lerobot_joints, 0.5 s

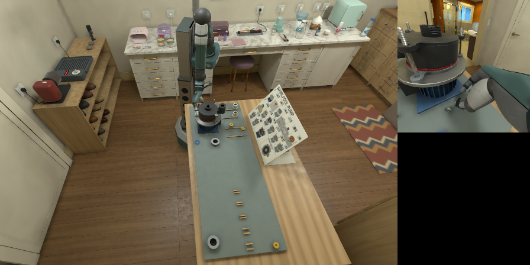R joints 87 37 135 -42 49, 124 -485 941, 47 -32 -82, -56 -83 0, 10, tips 15 29 125, 15 64 126, 7 44 74. Torso joints 720. Base. Camera 317 -1447 1921, -14 61 -78, 98 21 0
{"j1.pos": 86.6, "j2.pos": 37.3, "j3.pos": 135.3, "j4.pos": -41.6, "j5.pos": 49.1, "grip.pos": 10, "thumb_x.pos": 14.9, "thumb_y.pos": 29.3, "thumb_z.pos": 124.6, "index_x.pos": 15.2, "index_y.pos": 64.1, "index_z.pos": 125.6, "middle_x.pos": 6.5, "middle_y.pos": 43.9, "middle_z.pos": 74.4, "t1.pos": 720.4, "forward.pos": 0.0, "left.pos": 0.0, "turn_left.pos": 0.0}

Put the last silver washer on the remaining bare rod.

{"j1.pos": 85.7, "j2.pos": 38.9, "j3.pos": 135.1, "j4.pos": -43.0, "j5.pos": 49.3, "grip.pos": 10, "thumb_x.pos": 14.7, "thumb_y.pos": 29.2, "thumb_z.pos": 124.6, "index_x.pos": 15.5, "index_y.pos": 64.6, "index_z.pos": 125.7, "middle_x.pos": 6.5, "middle_y.pos": 43.9, "middle_z.pos": 74.6, "t1.pos": 720.4, "forward.pos": 0.0, "left.pos": 0.0, "turn_left.pos": 0.0}
